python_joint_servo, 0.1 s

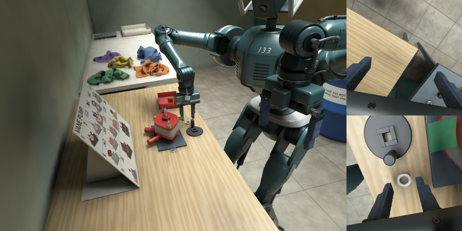R joints 106 47 -121 132 -95 69 10, 320 -173 38, 0 -1 -100, 96 -29 0, 40. L joints -16 125 26 97 124 -92 21, 406 389 290, 0 0 -100, 0 100 0, 110. Torso joints 351. Base. Camera 850 689 624, -41 -77 -49, -86 50 -8
right.servo_j([1.854, 0.821, -2.120, 2.308, -1.653, 1.203, 0.169])
right.gripper.move(0.040)
left.servo_j([-0.288, 2.178, 0.462, 1.691, 2.160, -1.601, 0.359])
left.gripper.move(0.110)
torso.move(0.351)
base.move(0.000, 0.000, 0.000)

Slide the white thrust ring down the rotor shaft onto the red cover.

right.servo_j([1.816, 0.811, -2.137, 2.295, -1.701, 1.181, 0.183])
